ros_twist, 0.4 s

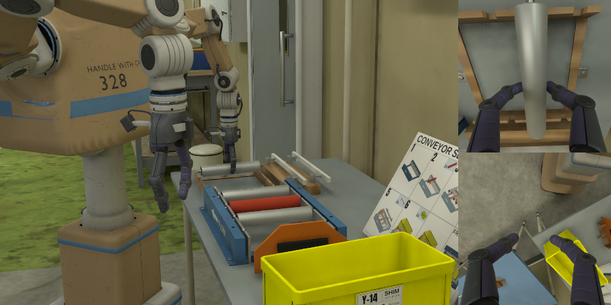R 386 -292 295, 0 0 -100, -8 100 0, 50, tips 0 -34 146, 0 33 146. L 10 651 60, 0 1 -100, -64 77 1, 30, tips 0 24 145, 0 -23 146. Base. Camera 914 -1107 613, -45 86 -24, 89 45 -3

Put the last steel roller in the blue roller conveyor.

right_twist: {linear: {x: 0.000, y: -0.002, z: -0.001}, angular: {x: 0.00, y: 0.00, z: 0.00}}
right_gripper: {position: 0.050}
right_thumb: {thumb_x: 0.000, thumb_y: 0.000, thumb_z: 0.000}
right_index: {index_x: 0.000, index_y: 0.000, index_z: 0.000}
left_twist: {linear: {x: 0.135, y: -0.157, z: 0.126}, angular: {x: 0.00, y: 0.00, z: 0.00}}
left_gripper: {position: 0.016}
left_thumb: {thumb_x: 0.000, thumb_y: 0.009, thumb_z: 0.006}
left_index: {index_x: 0.000, index_y: -0.010, index_z: 0.009}
cmd_vel: {linear: {x: 0.000, y: 0.000}, angular: {z: 0.000}}
